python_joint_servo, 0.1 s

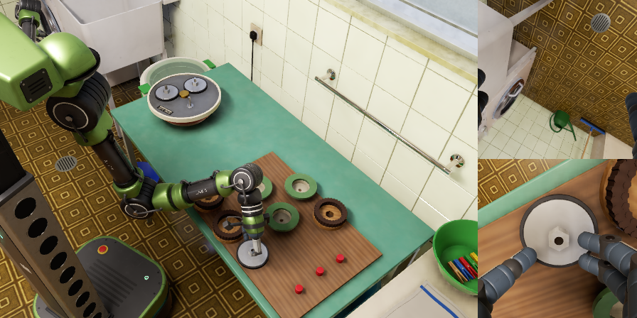R joints 64 7 112 -38 -100 -123, 210 -632 897, 0 -1 -100, 69 72 -1, 39, tips 0 -28 146, 12 27 147, -12 27 147. L joints 41 37 76 -30 -114 -46, 532 685 953, 33 34 -88, -94 6 -33, 126, tips 0 75 145, 12 -74 147, -12 -74 147. Torso joints 614. Base. Camera -372 -949 1981, 58 36 -73, 53 -85 0
right.servo_j([1.113, 0.119, 1.954, -0.662, -1.741, -2.150])
right.gripper.move(0.039)
right.move_thumb(0.000, -0.028, 0.146)
right.move_index(0.012, 0.027, 0.147)
right.move_middle(-0.012, 0.027, 0.147)
left.servo_j([0.714, 0.638, 1.327, -0.522, -1.982, -0.799])
left.gripper.move(0.126)
left.move_thumb(0.000, 0.075, 0.145)
left.move_index(0.012, -0.074, 0.147)
left.move_middle(-0.012, -0.074, 0.147)
torso.move(0.614)
base.move(0.000, 0.000, 0.000)

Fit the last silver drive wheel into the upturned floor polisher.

right.servo_j([1.107, 0.089, 1.904, -0.651, -1.669, -2.110])
right.gripper.move(0.029)
right.move_thumb(0.000, -0.021, 0.144)
right.move_index(0.012, 0.021, 0.146)
right.move_middle(-0.012, 0.021, 0.146)
